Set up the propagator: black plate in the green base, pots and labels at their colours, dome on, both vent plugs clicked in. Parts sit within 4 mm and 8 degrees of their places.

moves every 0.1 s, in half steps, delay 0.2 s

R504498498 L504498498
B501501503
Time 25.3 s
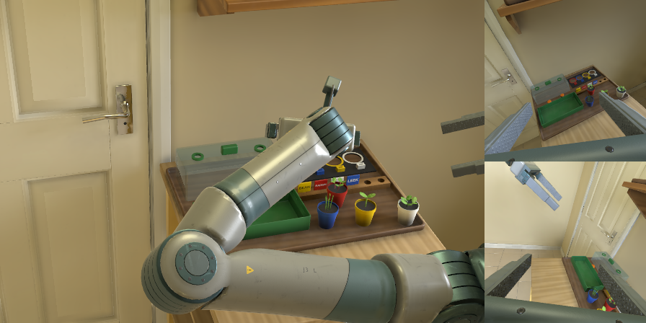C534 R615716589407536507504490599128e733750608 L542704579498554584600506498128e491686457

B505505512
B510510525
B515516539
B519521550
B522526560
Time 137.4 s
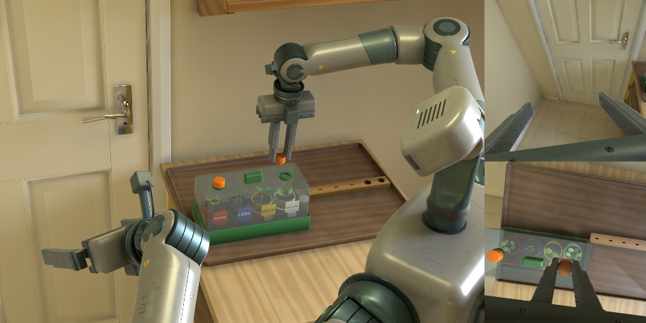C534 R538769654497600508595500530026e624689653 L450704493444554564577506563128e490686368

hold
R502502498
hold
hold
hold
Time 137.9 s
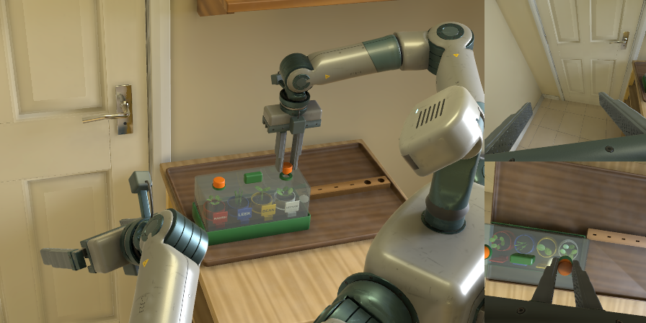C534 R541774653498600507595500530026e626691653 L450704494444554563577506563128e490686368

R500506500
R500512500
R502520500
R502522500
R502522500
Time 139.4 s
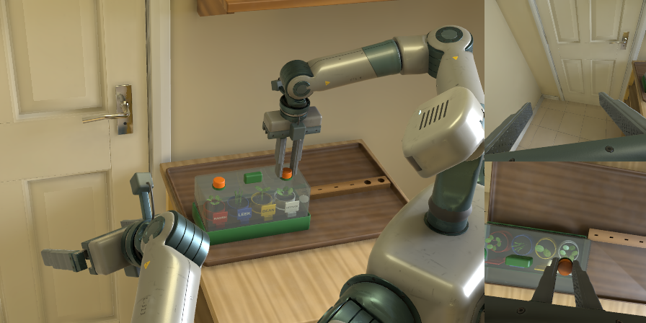C534 R541778653498600508595500530026e625693654 L450704493444553564577506563128e490686368

R502494500
hold
hold
R502494498
hold
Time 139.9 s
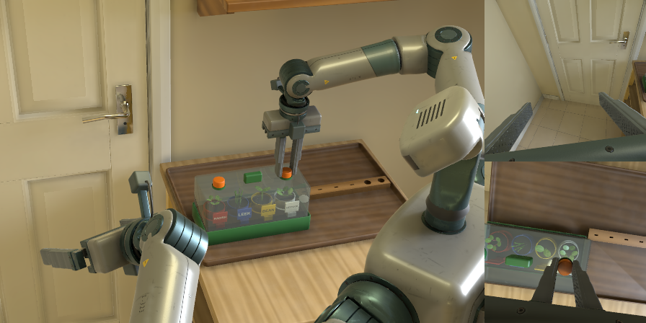C534 R541778653498600507595500530026e626693654 L450704494444554563577506563128e490686368

hold
hold
R502500498
R502504498500500502512
hold
hold
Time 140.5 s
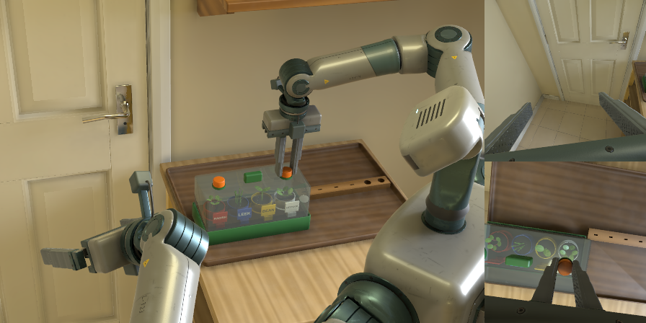C534 R541777653498600507595499530026e626693654 L450704494444554563577506563128e490686368

R502500500
R502496500500500500503
R502480498
R504460494500500500522e502480496
R511436481e512470493
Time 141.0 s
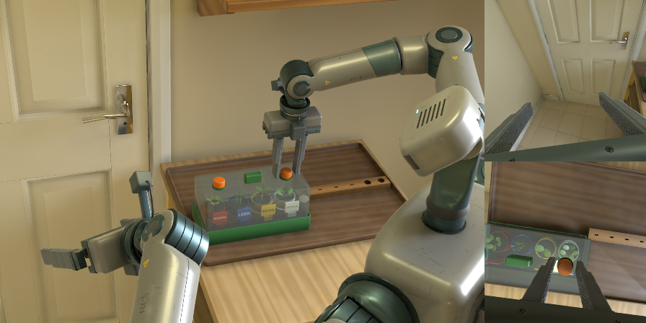C534 R541778653498600507595500530041e626693654 L450704494444554563577506563128e490686368

R520424465500500500527
R534426442
R543438423500500500525
R550450410
R550458408498500500512e525478490
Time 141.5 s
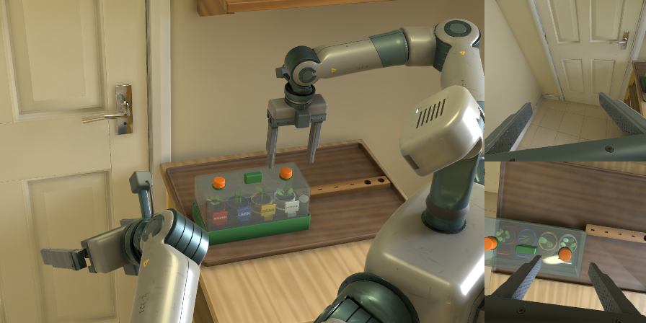C534 R544766648498600507595500530090e629688652 L450704494444554563577506563128e490686368

R545468419
R534474438
R522486462
R511492481
hold
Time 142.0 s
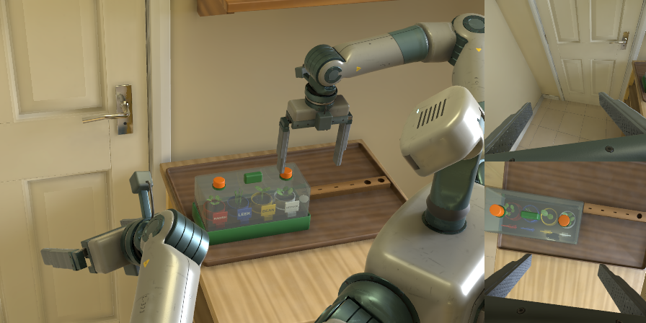C534 R553758631497600507595501530127e636684651 L450704493444554563577506563128e490686368

hold
hold
hold
hold
hold
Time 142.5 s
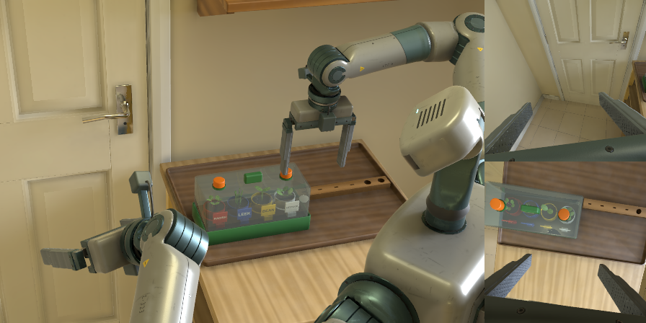C534 R554757628497600507595500530127e636684650 L450704494444554563577506563128e490686368

hold
hold
hold
hold
hold
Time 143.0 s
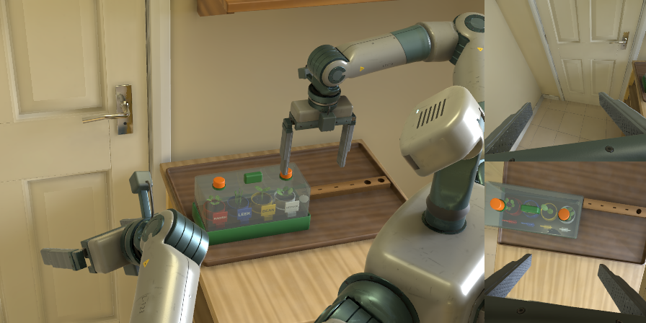C534 R554757628498600506595500530127e636684650 L450704494444554563577506563128e490686368

done
